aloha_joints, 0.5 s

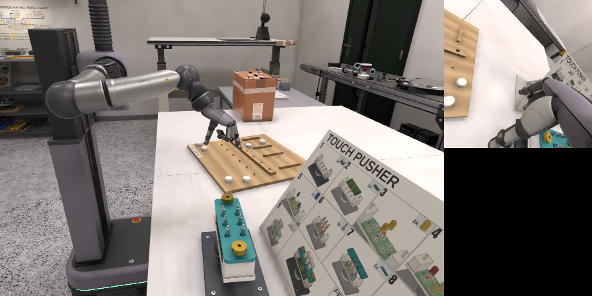R joints 98 104 91 113 -112 -69 40, 411 -460 918, 1 0 -100, 87 -48 0, 60, tips 13 -11 103, 13 86 105, 5 37 63, -8 34 56. Torso joints 683. Base. Camera 261 -1177 1220, 18 90 -39, 98 -19 2
[1.713, 1.822, 1.580, 1.969, -1.948, -1.203, 0.702, 0.74, 0.013, -0.011, 0.103, 0.013, 0.086, 0.105, 0.005, 0.037, 0.063, -0.008, 0.034, 0.056, 0.683, 0.000, 0.000, 0.000]

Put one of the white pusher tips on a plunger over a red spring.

[1.696, 1.691, 1.540, 2.008, -2.025, -1.213, 0.874, 0.48, 0.013, 0.005, 0.105, 0.013, 0.073, 0.105, 0.005, 0.036, 0.063, -0.008, 0.034, 0.056, 0.683, 0.000, 0.000, 0.000]
